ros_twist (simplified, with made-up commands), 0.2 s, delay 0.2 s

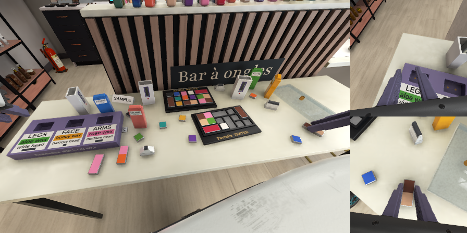R 244 -648 22, 39 13 -91, 31 -95 0, 28. L 591 352 117, 60 12 -79, 20 -98 0, 35. Base. Camera 144 -28 430, 62 -24 -74, -35 -94 0

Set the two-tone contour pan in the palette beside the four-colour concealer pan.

right_twist: {linear: {x: 0.042, y: 0.059, z: 0.075}, angular: {x: 0.00, y: -0.01, z: -0.55}}
right_gripper: {position: 0.024}
left_twist: {linear: {x: 0.000, y: 0.000, z: 0.000}, angular: {x: 0.00, y: 0.00, z: 0.00}}
left_gripper: {position: 0.035}
cmd_vel: {linear: {x: 0.000, y: 0.000}, angular: {z: 0.00}}
